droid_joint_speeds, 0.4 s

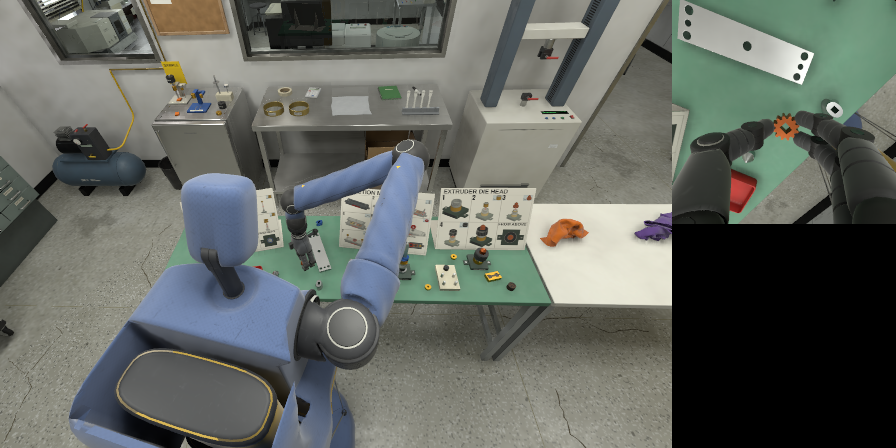R joints 101 11 -113 122 -67 -2 -29, 529 70 885, 0 0 -100, -67 -74 0, 25, tips 0 -24 176, 15 23 178, -15 24 178. Torso joints 720. Base. Camera -201 -302 2012, 64 19 -74, 25 -97 -3

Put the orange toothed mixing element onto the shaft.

[0.15, 0.41, 0.02, 0.16, -0.07, 0.12, 0.40, 0.93, 0.000, 0.000, 0.000, 0.000, 0.000, 0.000, 0.000, 0.000, 0.000, 0.000, 0.000, 0.000, 0.000]
